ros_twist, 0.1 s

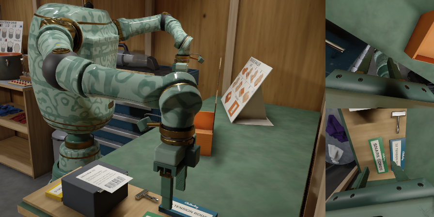R 512 -581 106, 0 1 -100, 23 97 0, 63. L 417 220 147, 0 0 -100, 1 -100 0, 44. Base. Camera 580 -1103 450, -18 94 -29, 98 19 3

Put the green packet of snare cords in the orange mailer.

right_twist: {linear: {x: -0.002, y: -0.003, z: -0.092}, angular: {x: 0.00, y: -0.02, z: -0.04}}
right_gripper: {position: 0.063}
left_twist: {linear: {x: 0.000, y: 0.000, z: 0.000}, angular: {x: 0.00, y: 0.00, z: 0.00}}
left_gripper: {position: 0.044}
cmd_vel: {linear: {x: 0.000, y: 0.000}, angular: {z: 0.00}}
